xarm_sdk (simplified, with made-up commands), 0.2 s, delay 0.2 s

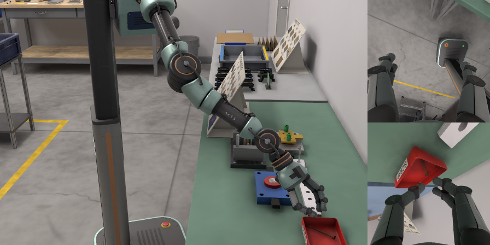R 410 -793 74, 43 -55 -72, 89 39 24, 14, tips 0 -16 145, 12 16 147, -12 14 147. L 254 369 155, 0 0 -100, 0 -100 0, 126, tips 0 75 145, 12 -74 147, -12 -74 147. Base. Camera -177 -1666 783, 21 89 -40, 97 -24 -2
right.set_servo_cartesian([409.9, -793.0, 74.1, 161.4, 40.9, 101.1])
right.set_gripper_position(95)
right.move_thumb(0.0, -16.1, 145.3)
right.move_index(11.5, 15.8, 147.0)
right.move_middle(-11.5, 14.5, 146.7)
left.set_servo_cartesian([254.2, 368.8, 154.7, 179.9, 0.2, 0.0])
left.set_gripper_position(850)
left.move_thumb(0.0, 75.1, 145.4)
left.move_index(11.5, -74.1, 146.5)
left.move_middle(-11.5, -74.1, 146.5)
base.move(0.0, 0.0, 0.0)

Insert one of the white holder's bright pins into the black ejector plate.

right.set_servo_cartesian([410.5, -757.0, 115.5, 163.0, 37.0, 102.0])
right.set_gripper_position(107)
right.move_thumb(0.0, -16.6, 145.3)
right.move_index(11.5, 15.1, 147.0)
right.move_middle(-11.5, 16.0, 146.9)
left.set_servo_cartesian([253.4, 368.8, 155.0, 179.9, 0.2, 0.0])
base.move(0.0, 0.1, 0.0)
